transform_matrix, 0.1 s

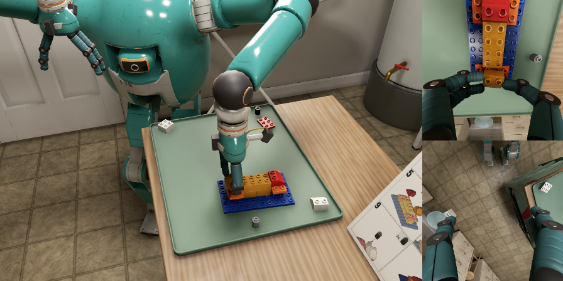R 363 -80 210, 0 0 -100, 0 100 0, 126, tips 0 -75 146, 12 74 147, -12 74 147. L 562 344 56, 0 0 -100, 96 29 1, 26, tips 0 23 129, 12 -20 131, -12 -20 131. Base. Camera 1135 403 658, -75 -14 -64, -15 99 -3
right matrix: -1.000 0.001 0.000 0.363 0.001 1.000 0.001 -0.080 0.000 0.001 -1.000 0.210; gripper: 0.126; thumb: 0.000 -0.075 0.146; index: 0.012 0.074 0.147; middle: -0.012 0.074 0.147
left matrix: -0.285 0.958 0.004 0.562 0.958 0.285 0.005 0.344 0.003 0.005 -1.000 0.056; gripper: 0.026; thumb: 0.000 0.023 0.129; index: 0.012 -0.020 0.131; middle: -0.012 -0.020 0.131
base: 0.000 0.000 0.000

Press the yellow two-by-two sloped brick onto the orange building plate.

left matrix: -0.285 0.959 0.004 0.563 0.959 0.285 0.005 0.344 0.003 0.005 -1.000 0.055; gripper: 0.011; thumb: 0.000 0.008 0.122; index: 0.012 -0.007 0.125; middle: -0.012 -0.008 0.125
